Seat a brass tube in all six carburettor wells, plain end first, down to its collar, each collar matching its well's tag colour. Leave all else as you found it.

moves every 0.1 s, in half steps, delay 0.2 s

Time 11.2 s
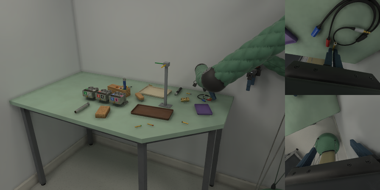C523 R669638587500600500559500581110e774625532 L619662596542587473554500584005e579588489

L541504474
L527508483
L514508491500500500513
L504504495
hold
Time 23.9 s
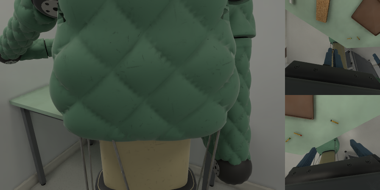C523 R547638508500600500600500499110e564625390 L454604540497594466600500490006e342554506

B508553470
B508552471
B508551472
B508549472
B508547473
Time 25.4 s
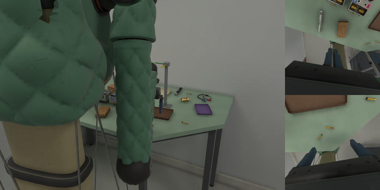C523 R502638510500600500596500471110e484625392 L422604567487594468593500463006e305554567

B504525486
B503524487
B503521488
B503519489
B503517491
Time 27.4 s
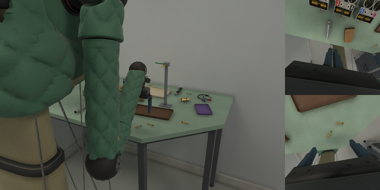C523 R492638512500600499593500464103e464625396 L413605579485594470589500455006e296554586

R529500489494486502493e639482488 L499506510514494496500
R529500489494486502500e604484496 L500506512513494494500
R526500488495488503493e575486503 L499506513511494495500
R529502489494486502500e585482501 L495508515513494494500
R545502486489476502493e624466502 L496510519522492493500
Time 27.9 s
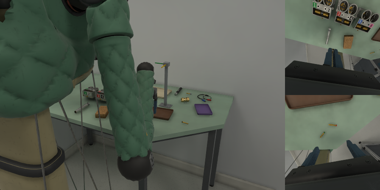C523 R500639509499600494597499474089e491621392 L413608584490597480591501459006e293554584

R561504481485468502500e645452505 L496514524530488491500
R573504478483462503493e647444509 L498516527534486490500
R583506481479456501500e655434521 L497520533541482491500
R590506488477450500493e657424536 L496524538548480493500
R593506512475444497500e658418566 L493526542551478494500
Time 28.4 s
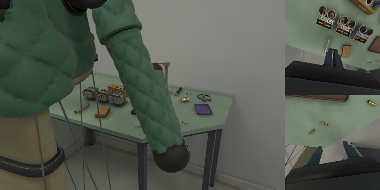C523 R514640505501598482600500501068e529608392 L412613591498600503595503469006e287554580

R588508535475444494493e639424590 L493526542550478497500
R588506553477444491500e624428606 L492528543552478500500
R582506559479446489493e594438604 L494526539550478501500
R579508561480446487500e567452599 L492528536552476503500
R574514557480444484493e548462591 L492528533553476505500
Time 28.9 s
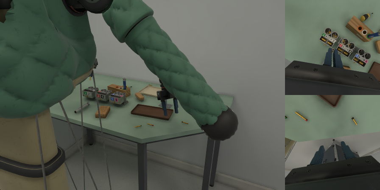C523 R537643512519592466588500547047e563588412 L411620602496590544599509490006e288560577

R555530546482448483500e536470576 L494530528550476509500
R538540530488454484493e523480556 L495530522543480508500
R520546516493468488500e505496535 L496532517529486508500
R509544506497484495497 L496534512515492505500
R499524503 L495520508506496501500
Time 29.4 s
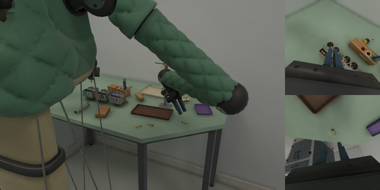C523 R553651524546582466559500581033e572581427 L410628610480564574598514514006e297570576

R497508499500498500500
L497498499
hold
hold
hold
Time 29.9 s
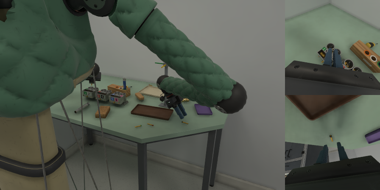C523 R553655525549581467555500584030e571582428 L409632611477561576597514518006e299572575

hold
hold
R496494498 L496498500
hold
L496498500
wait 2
L497508499
L497520499
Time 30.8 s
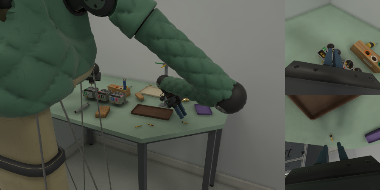C523 R553655525549581467555500583030e571582428 L409632612477561576597514518006e298571575

L497522499
L497518499
L497516499
L499514498e509504504
L499510498e509502506
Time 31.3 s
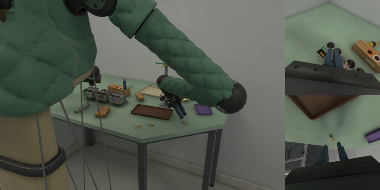C523 R553655525549581467555500583030e571582428 L409637612477561576597514518006e299573574

L499508498
L496508498
L498506497
L500502500
L503500501501500497500
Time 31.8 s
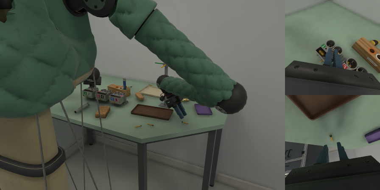C523 R553655525549581467555500583030e571582428 L409640612477561576597514518006e299574574

L497500499502500485500
L492500498505502473500
L489500497504502476500
L492496495503500489500
L496498498
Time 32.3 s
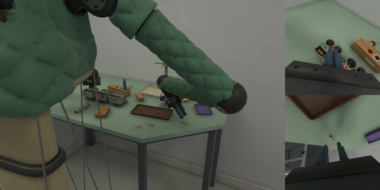C523 R553655525549581467555500583030e571582428 L408641612485562577598503517006e294573571

L497502499
hold
hold
hold
hold
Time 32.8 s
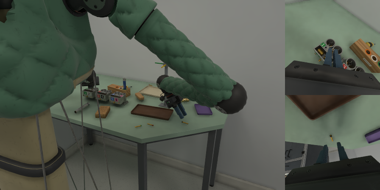C523 R553655525549581467555500583030e571582428 L408641612486562577598500517006e294574571

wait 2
L497502499
L497504499
L497508499
L497512499494500499500e508498505
L497514499487500499500
L497512499479500497500
L496512498468500494500
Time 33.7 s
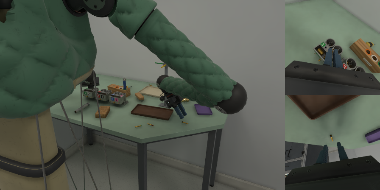C523 R553655525549581468555500583030e571582428 L408642611486562577598500517006e294574571

L496508498462500493500
L496504498462500493500
L496504498461500494500e494480513
L496504498461500494500
L496504498462500493500
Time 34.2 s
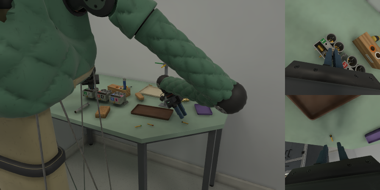C523 R553655525549581467555500583030e571582428 L408644611490580559599500517006e291571571

L496504498462498493500
L496504498464498495500
L496504498462500496500
L496504498466500495500e509490514
L497504499471498495500
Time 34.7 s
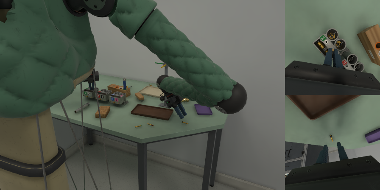C523 R553655525549581467555500583030e571582428 L408646611496597526598500517006e289566574

L497504499479498497514
L497500499490500499500
L496500500
hold
hold
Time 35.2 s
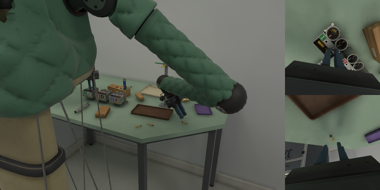C523 R553655525549581467555500583030e571582428 L408647611499600507598500517020e289565575

hold
hold
R497514499502502499494
R497528499
R497534499500502500493
R500528500500500500495
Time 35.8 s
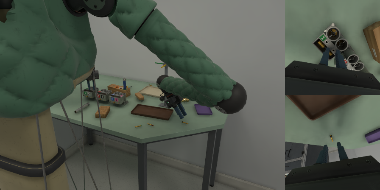C523 R552657525549581467556500583030e570583428 L408647611499600507598500517020e289565575

R497520499
R499514498
hold
hold
R498498497500500500493
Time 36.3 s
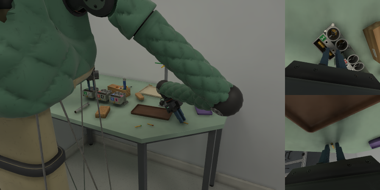C523 R553663525549581467556500583020e568585429 L408647611499600507598500517020e289565575

hold
R499498498500500500496
hold
R499498498500500500497
hold
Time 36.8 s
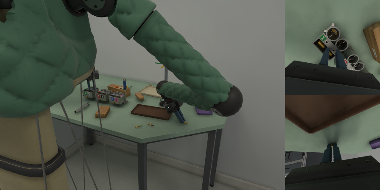C523 R552663525549581467556500583007e568585429 L408647611499600507598500517020e289565575

hold
hold
R499478498501500502500 L500478500499500498510
R499456498502502503500 L501458502494500499500
R497432499507506507500 L504440510486498497500
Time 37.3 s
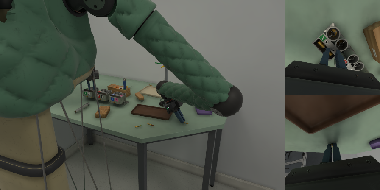C523 R552663525549581467556500583006e568585429 L408647611499600507598500517020e289565575

R491418501511512514500 L505434518476494496500
R475416506516516521500 L509432530468494494500
R452426514519518523500 L515432538462494493500
R422450523522520524500 L516438544461494491500
R402470528523520521500 L515438547464492492500e544488532
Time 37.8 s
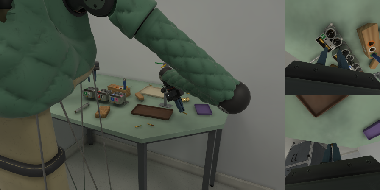C523 R547644527533590473564499577006e572581424 L410630617503599485598500521030e291560579

R390482531523520521500 L515438550463492490500
R389484534524520520500 L516438551463494490500
R388486533524520520500 L518440550463494490500
R388486533526518519500 L519438549465494489500
R387486531528518518500 L517442546466492491500
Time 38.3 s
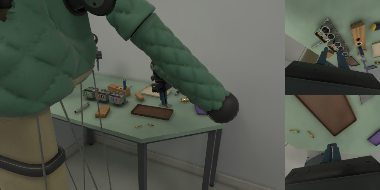C523 R524639534514598486576498565006e564589424 L414617628512590457596500526030e299558585

R390486531528518515500 L515448543471494492500
R391486533527520513500 L515454535482496495500
R392486535529520512500 L510462527492498498500
R395486543531520511500e420558515 L506476513497500499500
R399486549531520511500e416556520
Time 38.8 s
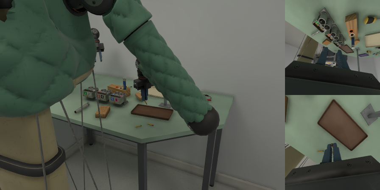C523 R493636544499599512587495549006e545605425 L419603641521576438595500532030e311556591

R409486562530520510500e418550531
R414486570531518509500e419544537
R420488576530518507500 L502498499
R420486579532520506500
R422484580533520503500
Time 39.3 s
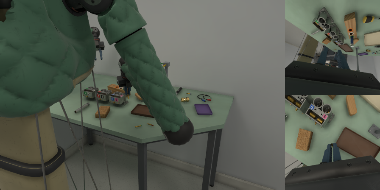C523 R469633561496593538595492531006e524618431 L419602641520575438595500531030e312556592

R422486575533520503500
R424486574532520501500
R424488574531520500500
R423486577532520499500
R427490572531520497500
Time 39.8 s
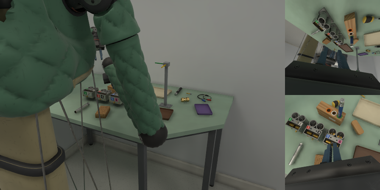C523 R450630580502580559599489512006e505625438 L419602641520575438595500531030e312556592

R438500563529518498500
R449510551527516497500
R465520534519512497500e453504520
R478524518511506498500e475500516
R491520508e490498514
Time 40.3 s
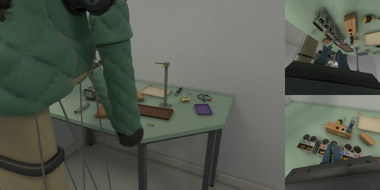C523 R434630597514563576599486493006e482629445 L419602642520575438595500531030e312556592

hold
hold
hold
hold
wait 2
R505498497 L504496495
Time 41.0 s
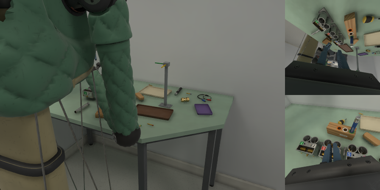C523 R432633598516561578599486491006e479629446 L419602641520575438595500531030e312556592

hold
hold
hold
R502506496500502500500
R503516498
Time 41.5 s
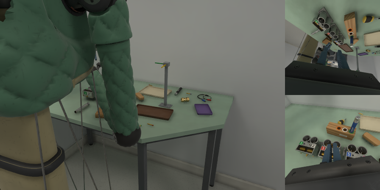C523 R432634598516561578599486491006e479629446 L419602641520575438595500531030e312556592

R503516498
R502512496
R501510497
R501512497
R501510497
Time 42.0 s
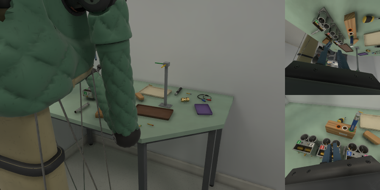C523 R433637598516561577599486490006e479629445 L419602641520575438595500531030e312556592

R501506497
R501504497
R501504497
R499504498
R497500499501500502500
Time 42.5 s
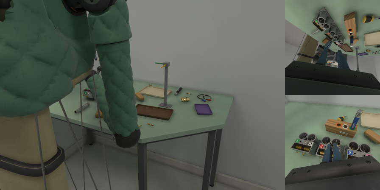C523 R432640598516561577599486490006e479629444 L419602641520575438595500531030e312556592

R502498499502500515500
R508498497504500528500
R510498496503500524500
R506498494
R504500495
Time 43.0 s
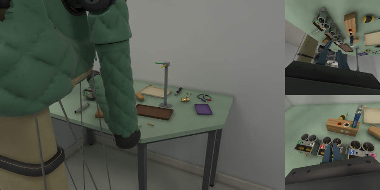C523 R433640598508561579600499490006e479629441 L419602641520575438595500531030e312556592

R502502496
R502502499
hold
hold
hold
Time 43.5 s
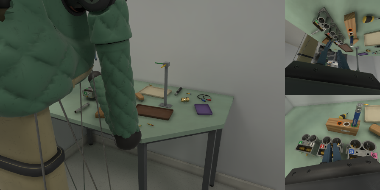C523 R433641598508561579600500490006e480629441 L419602641520575438595500531030e313556592

hold
R502500496
R502502496500500500500
R502504496
R501506497
R501510497494500499500e506500520
R502514496487500501500
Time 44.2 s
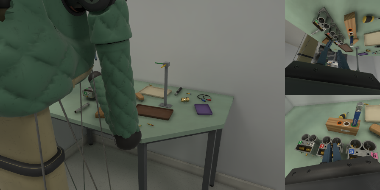C523 R433641598507561579600500490006e480629441 L419602641520575438595500531030e312556592

R503514498476500503500
R502512496469500503500
R502510496463500502500
R502508496460500504500
R502504496460500504500
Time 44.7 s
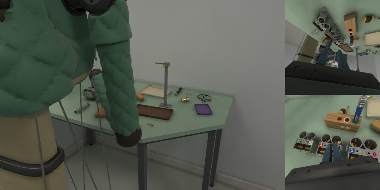C523 R433644598506573568600500491007e479629449 L419602641520575438595500531030e313556592

R504504495460500504500
R502504496462500503500
R503504498462502503500
R503502498462502503500
R503504498462500503500
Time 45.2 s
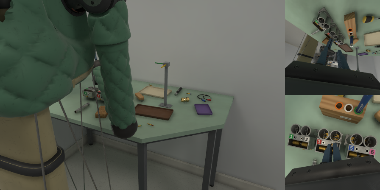C523 R433646597503592539600500491007e474627463 L419602641520575438595500531030e312556592

R503504498464500503500
R503504498471500502500
R503500498479502501513
hold
hold
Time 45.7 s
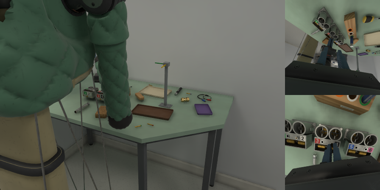C523 R433647597500599511600501491007e469624473 L419602641520575438595500531030e312556592

hold
hold
hold
hold
hold
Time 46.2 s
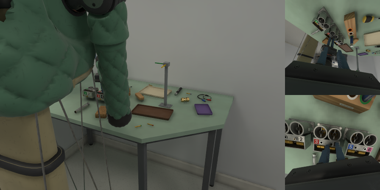C523 R433647597500600507600500490020e469624475 L419602641520575438595500531030e312556592

R504478495500500500510
R508460490497504499500
R517452475491512501500
R526456462487520501500
R530472458488520503500e496500498
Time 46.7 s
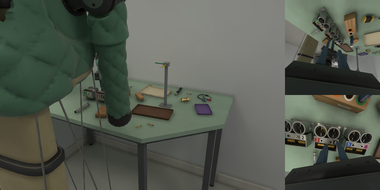C523 R435641595501600505599500487030e468624476 L419602641520575438595500531030e312556592

R528488461489518502500e517500497
R526498462492514503500e573494506
R524500463492512503500e626484520
R533500458490514504500e640478520
R545502441486522504500e637476504
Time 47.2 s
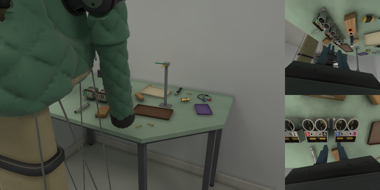C523 R441638586499600496596500472030e481623474 L419602641521575438595500531030e312556592

R558504419484528508500e632476481
R566506406482532509500e621480459
R567506404481534512500e612478449
R564506406481532512500e612470446
R566506409482532513500e619458444
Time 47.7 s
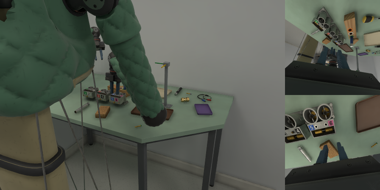C523 R455639567491598484587500450030e513618465 L419602641520575438595500531030e312556592

R566508409482532513500e623450439
R565506412484532515500e626440437
R564506410485530514500e627428435
R566506409486532516500e611430421
R562506411487532517500e572450405
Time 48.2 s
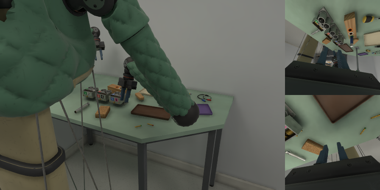C523 R472641544475593475569500428030e545605447 L419602641520575438595500531030e312556592

R562506411487532517500
R559510413489532516500
R557518417490532518500
R543534437492530517500
R529546460492524514500
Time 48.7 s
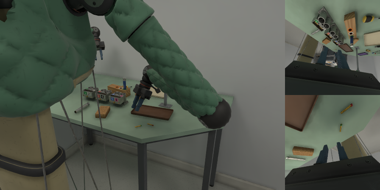C523 R487644522454586476546500411030e559593418 L419602641520575438595500531030e312556592

R515550479495516510500
R505542490
R501526494
hold
hold
